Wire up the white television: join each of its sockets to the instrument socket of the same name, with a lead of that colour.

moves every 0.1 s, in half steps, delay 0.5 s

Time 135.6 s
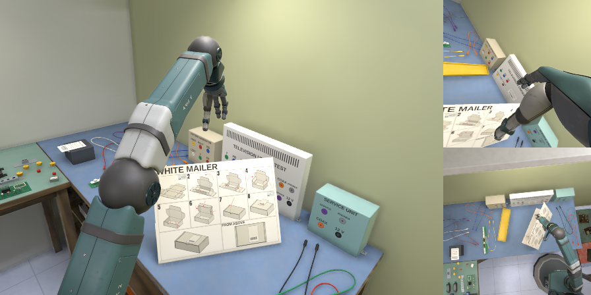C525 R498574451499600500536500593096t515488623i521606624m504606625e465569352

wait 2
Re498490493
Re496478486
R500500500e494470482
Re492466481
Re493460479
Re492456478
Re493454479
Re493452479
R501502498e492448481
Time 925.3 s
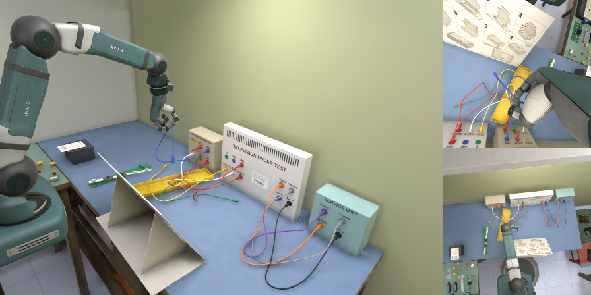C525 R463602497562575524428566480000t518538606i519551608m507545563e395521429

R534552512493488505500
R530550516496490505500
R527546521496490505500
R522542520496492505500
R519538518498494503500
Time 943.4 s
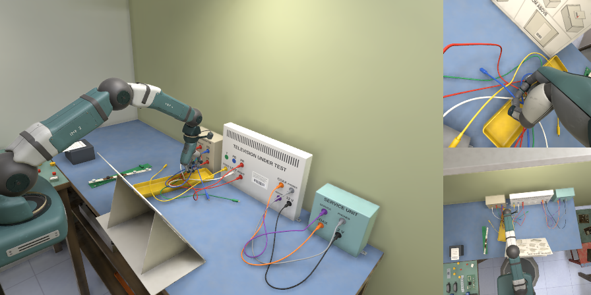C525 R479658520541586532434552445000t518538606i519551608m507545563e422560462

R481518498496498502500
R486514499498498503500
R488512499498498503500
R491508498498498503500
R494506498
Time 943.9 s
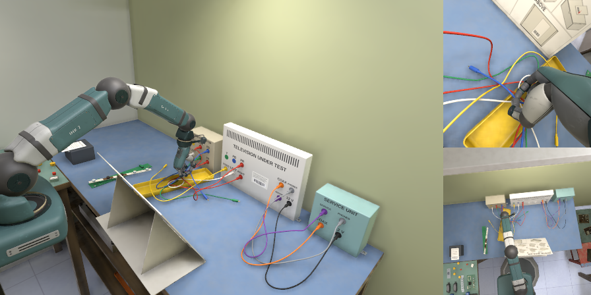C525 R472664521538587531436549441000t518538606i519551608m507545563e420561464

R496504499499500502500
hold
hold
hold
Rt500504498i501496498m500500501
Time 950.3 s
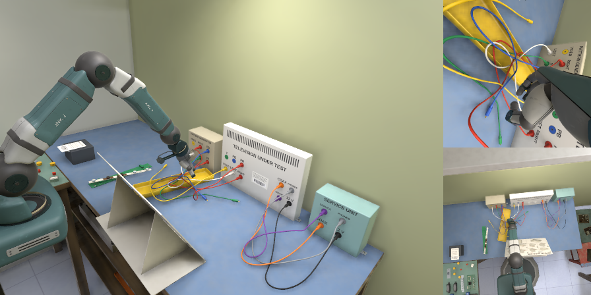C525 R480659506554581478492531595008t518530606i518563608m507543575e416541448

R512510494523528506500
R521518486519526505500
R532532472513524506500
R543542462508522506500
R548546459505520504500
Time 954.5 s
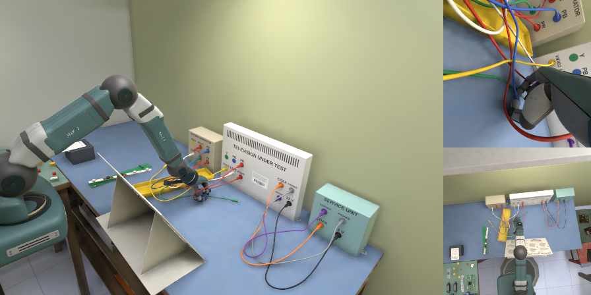C525 R493681498536592484540500591000t518535606i519556607m507543565e430555450

R502460507488486496500
R503474510482478494500
R504484511479474494500
R504486511479474494500
R503486512481472492500
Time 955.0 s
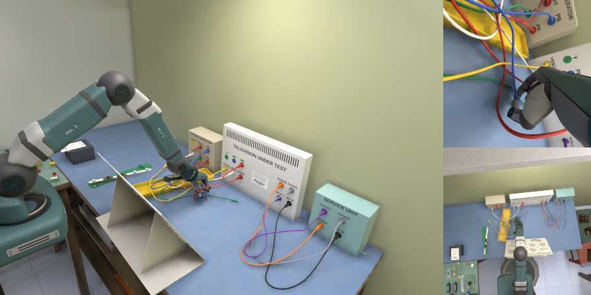C525 R493674498537591484538501592000t517535607i519556607m507545563e427550448

R503486512481472492500
R503486512481472492500
R503488512481472492500
R503488512481472492500
R503486512482472494500
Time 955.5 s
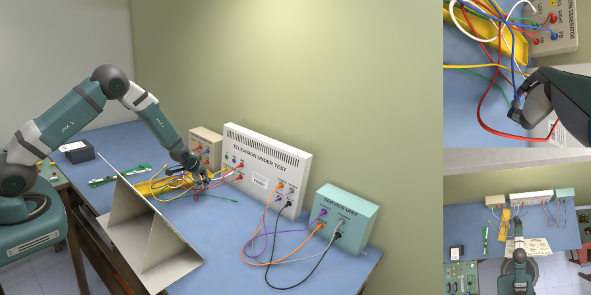C525 R494667501546586478518516597000t517535607i519556607m507545563e425548448

R506482512482472494500
R511480511479470494500
R517476511479470494500
R520472513482472494500
R521468512482472494500
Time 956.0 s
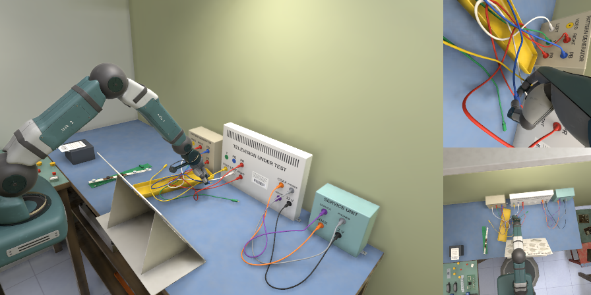C525 R495664504559578477494533594000t517535607i519556607m507545563e424548449

R521470512482470494500
R523470513482470494500
R523470513484470495500
R524468511484470495500
R524470511484470495500
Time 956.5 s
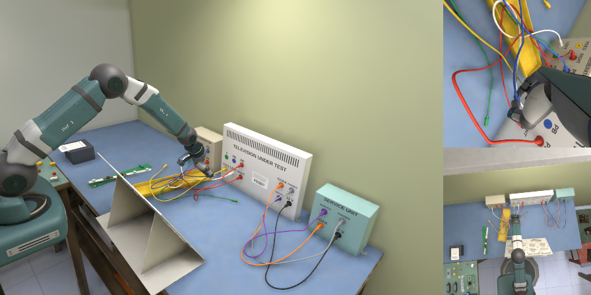C525 R499657508569570481471550582000t517535607i519556607m507545563e423548450

R524476514485472496500
R529484518487476497500
R534500524491484498500
R536516531496492499500t501506497
R532520530t501507496i501494497
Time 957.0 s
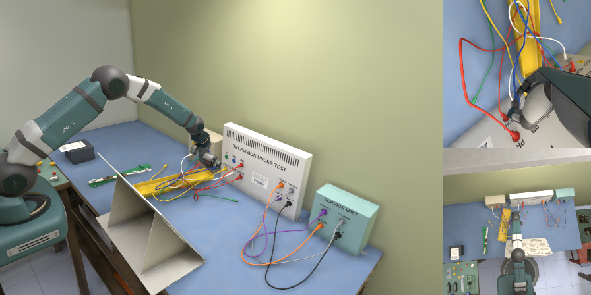C525 R506648512577563492454564561000t517535607i519556607m507545563e424550451

R524514524t501506497i501495497
R513506513i501495498
R505502504
hold
hold
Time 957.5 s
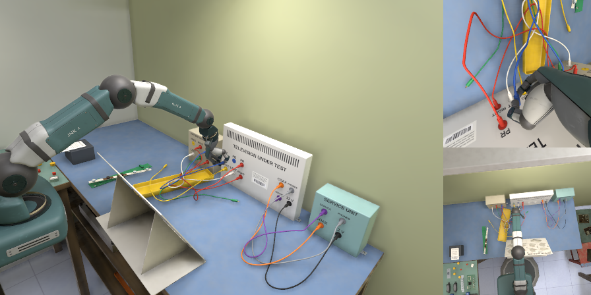C525 R514647519579562499446570547000t517535607i519556607m507545563e430561455

R503500502501494496500
R509500505502490491500
R511498506502490491500
R509500505502492491500
R506502505502494494500
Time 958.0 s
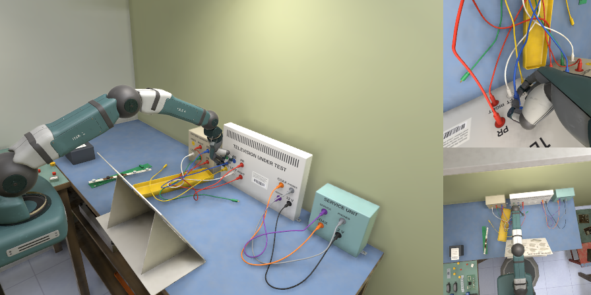C525 R517649521579562499446570547000t518535606i519556608m507545563e431564456

R505504507
R505506507
R503504505
R503500505i501494497
R505500507t500507497i501493496
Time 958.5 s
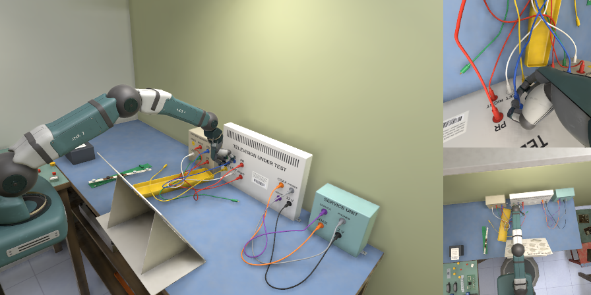C525 R519649523583556505448573544000t518535606i519556608m507545563e431564456

R508500506t500508496i501492496
R508498506t499509496
Rt499510495i502491495
Rt499511495i502490495
hold
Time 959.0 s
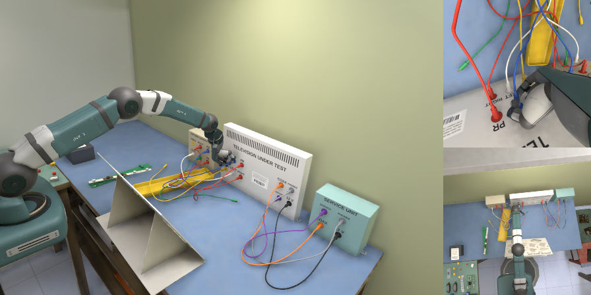C525 R520649524583556506448573544000t519535606i519556607m507545563e431566456

hold
R503498502
R500500500
R498502499
R497502498
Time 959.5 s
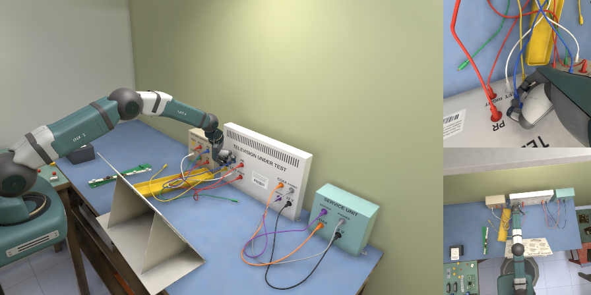C525 R520649524583556506448573544000t520536606i520555607m507545563e431566457

R497502498
Rt500509495i501491495
Rt500505498i500494497
Rt500504498i500495498
Ri501495498
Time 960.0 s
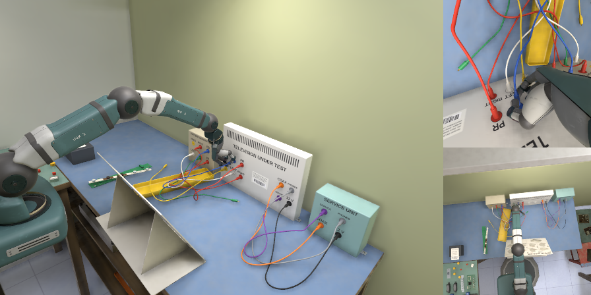C525 R520649524583555506448573544000t519536606i519555607m507545563e431565456

hold
hold
R501502498498494496500
R501504496497486490500
R502502494500484487500
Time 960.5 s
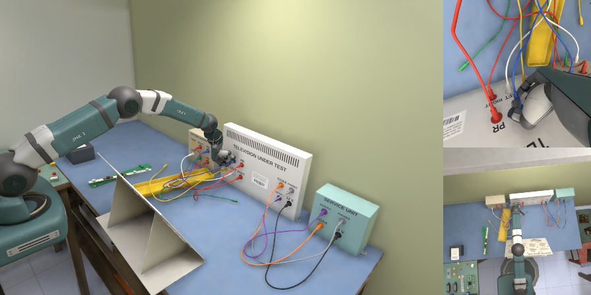C525 R520650524583555506448573544000t517535606i519555608m507545563e431565456

R504502495498484486500
R502504497498484486500
R501504496497486488500
R500502497498492493500
hold
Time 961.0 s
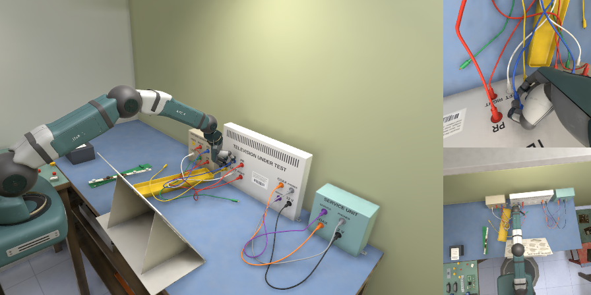C525 R520650523585552511449576540000t517535606i519555608m507545563e430563455

hold
R499496502501506506500
R499494502501514511500
R496494502500518516500
R496494502501520518500
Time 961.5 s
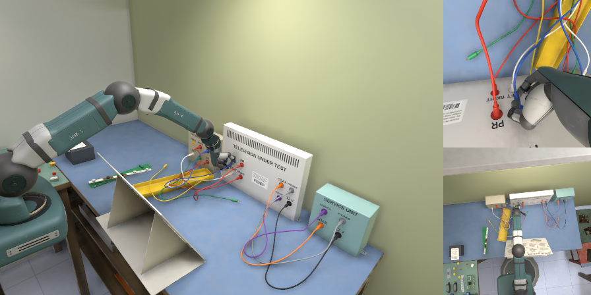C525 R520651523588544520452581533000t517535606i519555608m507545563e430561455

R498494503500520516500
R498496503500516513500
R500498503499510507500
R502502504
R505504504500500500500
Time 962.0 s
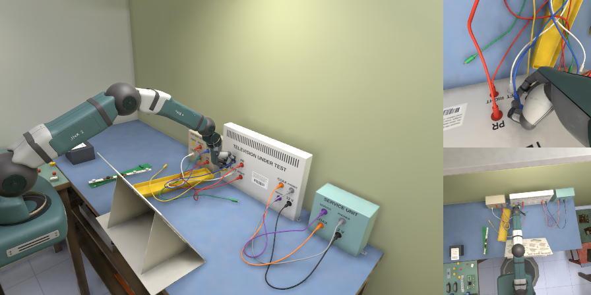C525 R520650523585551512448576539000t517535606i519555608m507545563e431563456

R503502502
R503500502
R502500504
R502500504
R505500504t501506498i501494497
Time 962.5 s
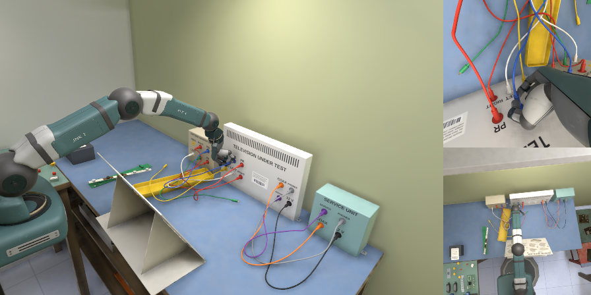C525 R520650523581558503447572544000t517535606i519555608m507545563e432567457

R505500504t501508497i501493496
R505500504t501509496i502492495
Rt501510495i502491495
Rt501511495i502490495
Ri501490494
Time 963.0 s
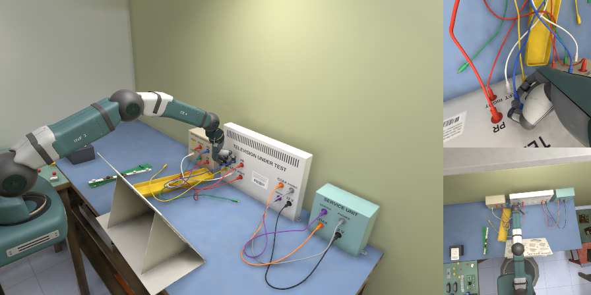C525 R520650524581558504447572544000t517535606i519555607m507545563e432568457

hold
hold
hold
R502502504t501514493i498489493
R505500507t502517491i499486491
